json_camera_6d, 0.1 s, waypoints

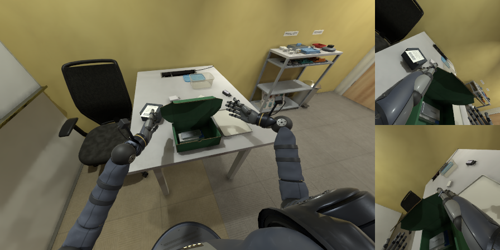R 194 -62 610, -99 5 11, 7 -54 84, 30, tips 56 104 74, 26 144 97, 4 153 102, -17 144 98, -40 123 85. L -90 -14 562, 87 -26 42, 49 45 -74, 28, tips 55 -104 74, 26 -140 101, 4 -153 102, -18 -145 97, -39 -120 89. Camera 1304, 0 -71 -71
{"right": {"position": [0.194, -0.062, 0.610], "rotation": [-0.098, -0.837, -0.538, 0.067, -0.545, 0.836], "gripper": 0.030, "thumb": [0.056, 0.104, 0.074], "index": [0.026, 0.144, 0.097], "middle": [0.004, 0.153, 0.102], "ring": [-0.017, 0.144, 0.098], "little": [-0.040, 0.123, 0.085]}, "left": {"position": [-0.090, -0.014, 0.562], "rotation": [-0.004, -0.854, -0.521, 0.493, 0.451, -0.744], "gripper": 0.028, "thumb": [0.055, -0.104, 0.074], "index": [0.026, -0.140, 0.101], "middle": [0.004, -0.153, 0.102], "ring": [-0.018, -0.145, 0.097], "little": [-0.039, -0.120, 0.089]}}

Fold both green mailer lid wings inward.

{"right": {"position": [0.176, -0.081, 0.632], "rotation": [-0.101, -0.843, -0.529, 0.059, -0.536, 0.842], "gripper": 0.029, "thumb": [0.056, 0.104, 0.074], "index": [0.026, 0.144, 0.097], "middle": [0.004, 0.153, 0.102], "ring": [-0.017, 0.144, 0.098], "little": [-0.039, 0.123, 0.085]}, "left": {"position": [-0.088, -0.035, 0.587], "rotation": [-0.009, -0.827, -0.562, 0.514, 0.479, -0.712], "gripper": 0.028, "thumb": [0.056, -0.104, 0.075], "index": [0.027, -0.143, 0.096], "middle": [0.004, -0.153, 0.103], "ring": [-0.017, -0.145, 0.097], "little": [-0.039, -0.122, 0.087]}}
